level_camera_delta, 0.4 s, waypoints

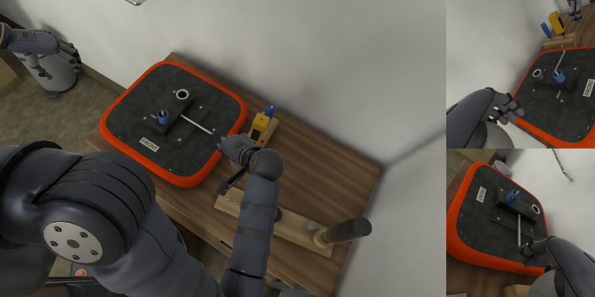R 68 714 300, 8 99 7, -56 -1 83, 68, tips 15 5 124, 24 88 126, 7 88 125, -10 40 66, -21 39 59. L -403 602 505, 10 99 4, -92 10 -37, 61, tips 15 -9 125, 21 -85 126, 4 -85 125, -12 -86 122, -27 -88 109. Base. Camera 902, 5 90 43, 100 -6 0

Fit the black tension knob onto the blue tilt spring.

R614572407494500508501t500500500i500500500m500500500r500500500l499500500 L500500500t500500500i500499500m500500500r500500500l500500500 B500500500
